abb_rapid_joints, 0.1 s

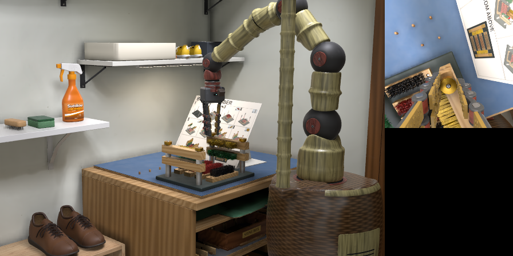R joints -23 -3 33 95 -1 55 21, 495 195 176, 0 -1 -100, 4 -100 1, 27. Torso joints 190. Base. Camera -1406 1107 541, 91 -39 -17, -40 -92 1
MoveAbsJ [-23.4,-2.7,32.6,94.8,-1.1,55.2,21.5], vmax, fine, tool0;
g_MoveTo 27.4;
Set_torso [189.8];
Set_base [0.0,0.0,0.0];

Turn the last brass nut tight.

MoveAbsJ [-23.4,-2.6,32.6,94.8,-0.6,55.1,53.7], vmax, fine, tool0;
g_MoveTo 19.4;
Set_base [0.1,0.0,0.0];
